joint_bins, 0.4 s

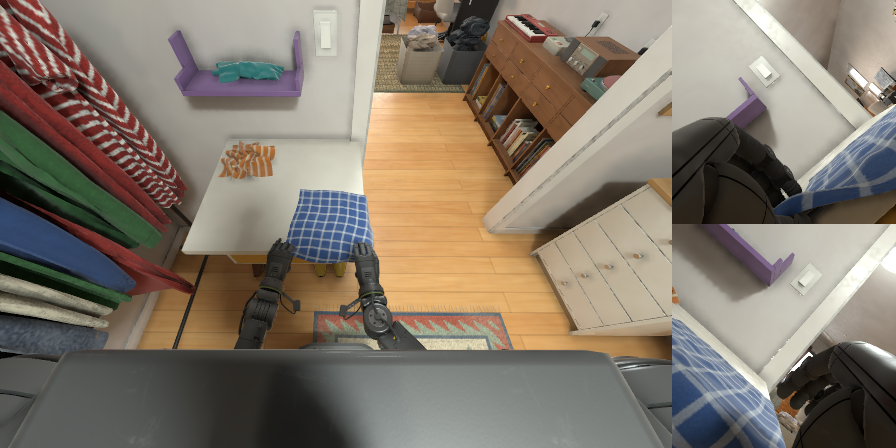R joints -19 16 -37 104 -90 -34 96, 402 -64 845, 70 7 -71, 70 7 71, 56, tips 13 5 105, 18 73 106, 3 74 106, -11 74 102, -23 74 92. L joints -26 3 -7 100 -13 13 12, 424 138 838, 76 -14 -64, -63 11 -77, 9, tips 13 -26 104, 17 -49 105, 3 -47 106, -10 -48 102, -23 -75 91. Torso joints 808. Base. Head 0 57. Camera 121 1 1469, 54 0 -84, 0 -100 0

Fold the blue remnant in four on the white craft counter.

128 131 127 123 123 127 138 178 128 128 128 128 128 128 128 128 128 128 128 128 128 128 128 127 128 129 126 128 130 128 0 128 124 128 128 133 128 128 133 128 128 133 128 128 128 128 128 128 128 128 128 128
